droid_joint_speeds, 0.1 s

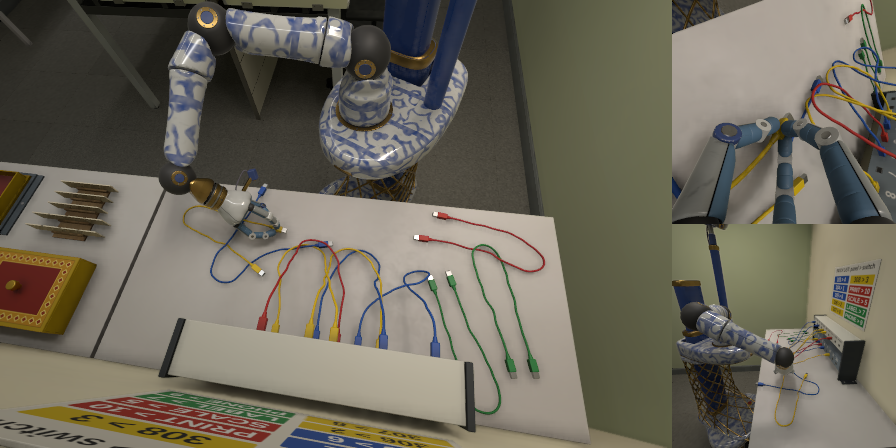R joints 61 74 61 92 -24 70 -50, 462 -24 843, -26 67 -70, 68 64 36, 8, tips 0 -14 145, 4 2 145, -13 9 146. Torso joints 527. Base. Camera 629 330 1566, -32 -28 -90, -56 83 -5

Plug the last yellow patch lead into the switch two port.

[0.00, -0.01, 0.00, 0.01, 0.00, 0.00, 0.00, 1.00, 0.000, 0.000, 0.000, 0.000, 0.000, 0.000, 0.002, -0.011, -0.009, 0.000, 0.000, 0.000, 0.00]
